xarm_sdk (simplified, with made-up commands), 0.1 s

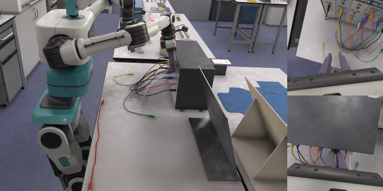R 548 63 1036, 22 0 -98, 0 -100 0, 11. L 331 240 1072, 12 5 -99, 42 -91 0, 30. Base. Camera 322 -1235 1593, 6 87 -48, 100 -3 5
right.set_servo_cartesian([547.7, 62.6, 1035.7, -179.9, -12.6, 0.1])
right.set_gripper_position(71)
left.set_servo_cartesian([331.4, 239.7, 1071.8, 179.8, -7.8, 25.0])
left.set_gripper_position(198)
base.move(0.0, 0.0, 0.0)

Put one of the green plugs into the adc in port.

right.set_servo_cartesian([545.6, 61.7, 1035.8, -180.1, -12.3, 0.0])
right.set_gripper_position(170)
left.set_servo_cartesian([331.0, 239.5, 1071.8, 179.9, -7.8, 25.0])
base.move(0.2, 0.0, 0.0)
